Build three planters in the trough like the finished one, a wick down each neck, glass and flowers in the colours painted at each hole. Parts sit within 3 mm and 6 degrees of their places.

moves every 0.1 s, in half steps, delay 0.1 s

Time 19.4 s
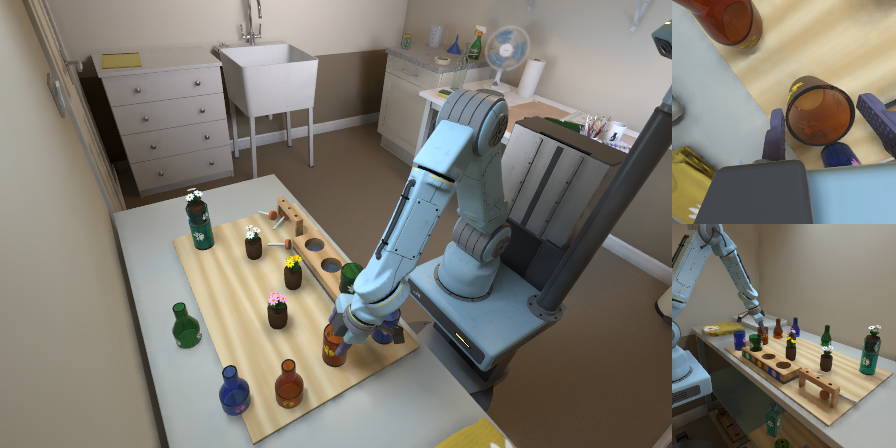C538 R513669357467594493482501598072e563558399

R498506502
hold
hold
R500500498500500500483
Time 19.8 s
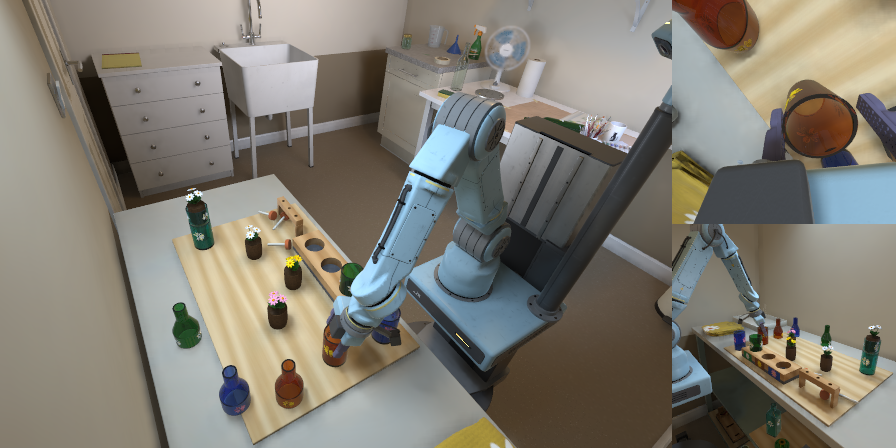C538 R512670358467594493482501598072e562559398

hold
R500500500
hold
hold
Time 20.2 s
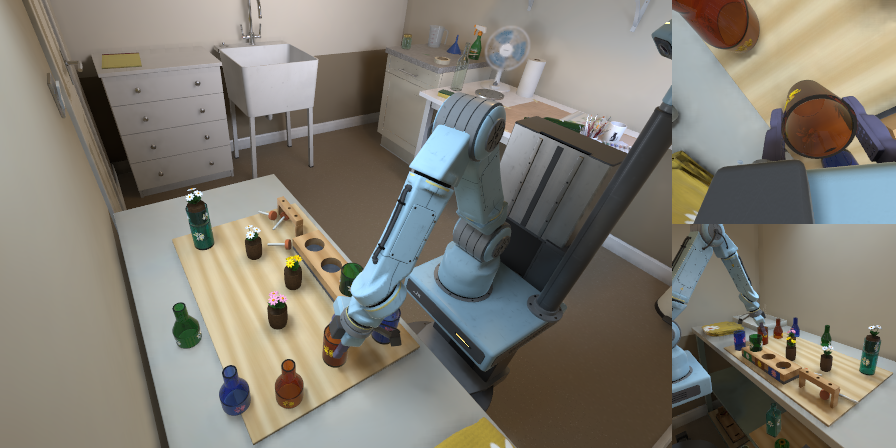C538 R512671358467594493482501598057e562559398

R500500500500500500495
hold
hold
R500484500
